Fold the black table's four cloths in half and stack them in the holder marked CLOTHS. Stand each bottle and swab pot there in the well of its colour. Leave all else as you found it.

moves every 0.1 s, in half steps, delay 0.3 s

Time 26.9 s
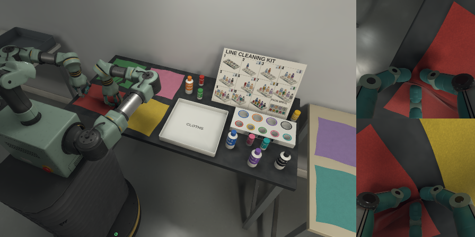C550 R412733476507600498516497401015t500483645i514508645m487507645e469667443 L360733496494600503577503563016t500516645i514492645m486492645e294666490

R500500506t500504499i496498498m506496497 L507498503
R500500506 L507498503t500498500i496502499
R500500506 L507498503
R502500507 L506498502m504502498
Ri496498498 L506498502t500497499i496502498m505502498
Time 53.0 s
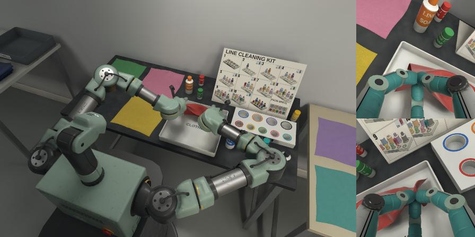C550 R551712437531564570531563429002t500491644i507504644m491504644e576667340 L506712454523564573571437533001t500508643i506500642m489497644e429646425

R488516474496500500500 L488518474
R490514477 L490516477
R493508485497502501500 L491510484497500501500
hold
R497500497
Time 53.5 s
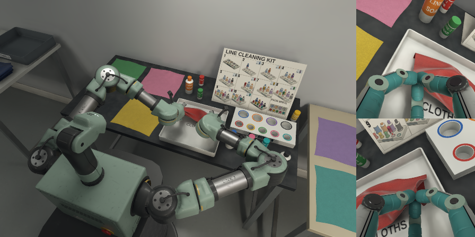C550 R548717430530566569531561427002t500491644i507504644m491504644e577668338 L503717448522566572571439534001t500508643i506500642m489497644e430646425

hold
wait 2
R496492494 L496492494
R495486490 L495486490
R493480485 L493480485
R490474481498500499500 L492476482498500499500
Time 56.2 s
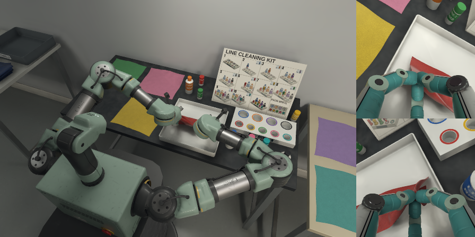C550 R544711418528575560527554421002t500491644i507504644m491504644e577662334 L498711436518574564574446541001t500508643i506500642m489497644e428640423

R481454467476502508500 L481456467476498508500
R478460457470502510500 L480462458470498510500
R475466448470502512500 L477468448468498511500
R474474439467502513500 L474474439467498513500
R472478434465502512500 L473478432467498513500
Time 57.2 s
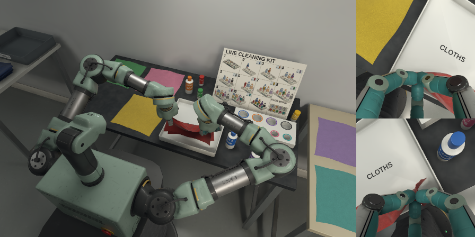C550 R536699402518594529520526405002t500491644i507504644m491504644e574649334 L491698419506594534578474558001t500508643i506500642m489497644e422632422

R473508432473502509500 L473506432472496511500i476511481
R474514439475502510500 L474516439475498510500
R478522445477502509500 L477524444477498509500
R480528456480502507500 L480530456481498505500
R484534464485500505500 L484534464485498505500
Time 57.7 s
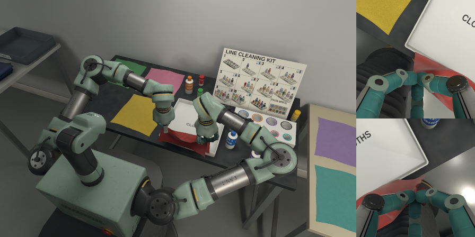C550 R531699388510599509517507402002t500491644i507504644m491504644e574646333 L486699405497599514578494563001t500508643i506499642m489496644e422634423

R487538473 L488538474
R490540481 L490540481
R494540489 L494540489
R496536494 L494538493
R497526497 L497526497
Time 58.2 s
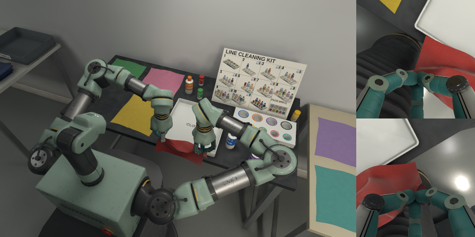C550 R528705380506600498516497401002t500491644i507504644m491504644e575649333 L483705397493600503577503564001t500508643i506499642m489496644e423640425

hold
hold
hold
hold
hold
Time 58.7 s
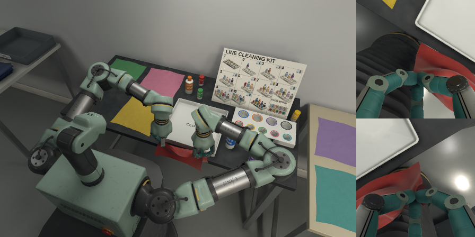C550 R528711379506600497516496401002t500491644i507504644m491504644e576653333 L482711396493600502577504564001t500508643i506499642m489496644e424645427

hold
hold
hold
hold
hold
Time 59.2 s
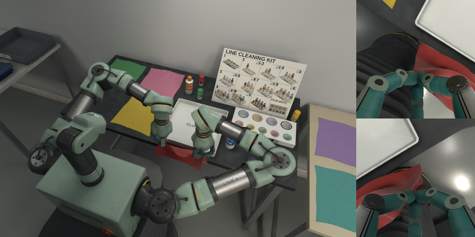C550 R528711379506600497516497401002t500491644i507504644m491504644e576653333 L482711396493600502577504564001t500508643i506499642m489496644e424645427

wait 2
R498506499 L498508499
R497514501 L497516501
R500522506 L500522506
R502522511 L501522513
R505520519 L505520521
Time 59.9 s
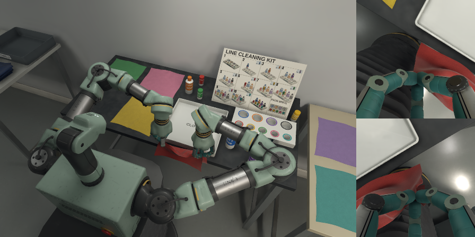C550 R528711379506600498516497401002t500491644i507504644m491504644e576653333 L482711396493600502577504564001t500508643i506499642m489496644e424645427

R507518526498500499500 L507518526
R511514534497500501500 L511514534497500501500
R513510539 L513510539
R517506545497502501500 L515508544496500500500
R517504550497502501500 L516506549496500500500
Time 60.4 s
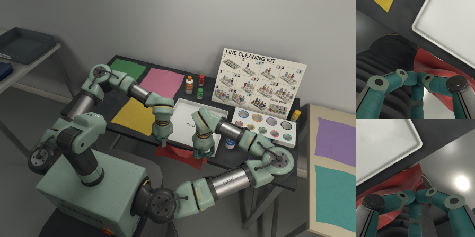C550 R529716381506600497516496401002t500491644i507504644m491504644e576655335 L483716399493600502577504564001t500508643i506499642m489496644e425648428

R519504552496502500500 L517504551496500500500
R518504554496500500500 L518504554496500500500
R517504556496500500500 L519506557495500502500
R519506557495500502500 L519506557495500502500
R519506557495500502500 L519506557495500502500
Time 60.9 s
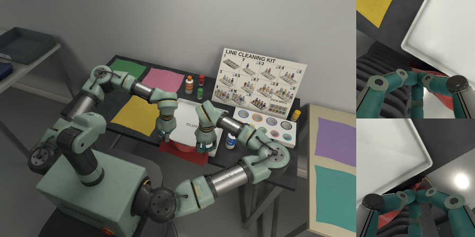C550 R532718390505600495516494401002t500491644i507504644m491504644e574656340 L487718407492600499577506563001t500508643i506499642m489496644e424650429

R520506555492500503500 L520506555493500502500
R518506554492500503500 L520506555493500502500
R518506554492500503500 L519506552492498503500
R519506552493500502500 L517506551492498503500
R517504550493500502500 L517506550493498502500
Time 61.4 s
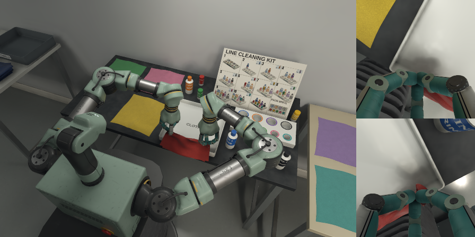C550 R536720401503599490516490402002t500491644i507504644m491504644e571656347 L491720418490599495577510563001t500508643i506499642m489496644e427652428

R516504547493502502500 L516504547493500502500
R515504544 L514504546
R514504542496500500500 L514504542496500500500
R513502539497500501500 L511504538497500501500
R511502534 L511502532497500501500
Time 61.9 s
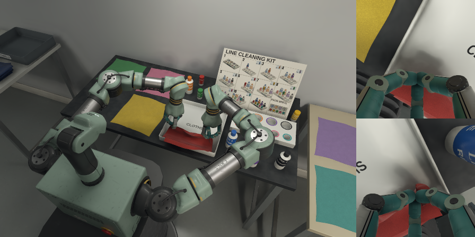C550 R540721411501599485516485402002t500491644i507504644m491504644e567656356 L495721429488599490576516563001t500508643i505499642m489496644e431654426

R508500529 L508500529
R505500519498500499500
L501498509
L497498501500500500500
hold
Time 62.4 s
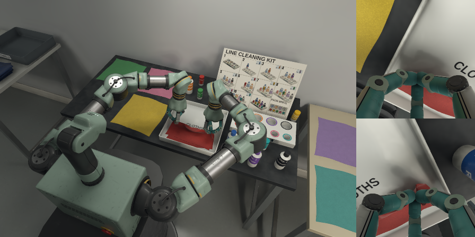C550 R543722419500598482516482403002t500491644i507504644m491504644e563656362 L498722436487598487576518563001t500508643i505499642m489496644e437657424

hold
hold
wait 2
R499502504 L499502504
R501508509 L501508509
R504516517 L502516516
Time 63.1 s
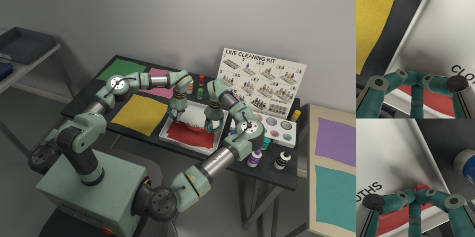C550 R543723420500598481516482403002t500491644i507504644m491504644e562656364 L498722438487598487576518563001t500508643i505499642m489496644e438657423

R507520520 L505520521
R507524522 L506524524
R507524522 L507524522
R505522521 L504524519
R504518517 L502520516
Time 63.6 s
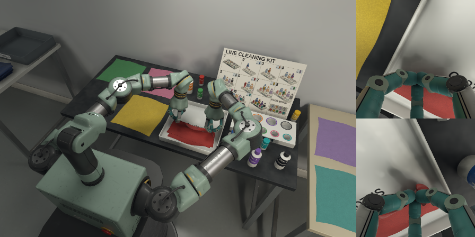C550 R545725423500598481516481403002t500491644i507504644m491504644e561658365 L499725440487598487576518563001t500508643i505499642m489496644e440659422

R500512511
hold
hold
hold
hold
